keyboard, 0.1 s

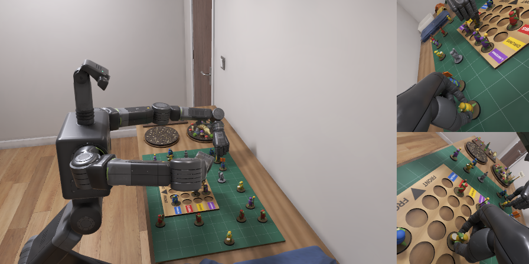R -24 831 1235, 0 100 1, -21 -1 98, 5, tips 15 32 125, 16 60 126, 7 44 69, -10 41 61, -22 40 56. L 93 833 1532, 0 100 0, -17 0 98, 5, tips 15 -30 125, 16 -58 126, 6 -43 73, -10 -40 65, -21 -39 59. Base. Camera 875, 0 41 91, 100 1 0

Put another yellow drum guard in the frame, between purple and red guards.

R> x5 thumb 0 -2 0 index -1 1 1 L> r3 x5 middle 1 0 -1 little 0 0 -1
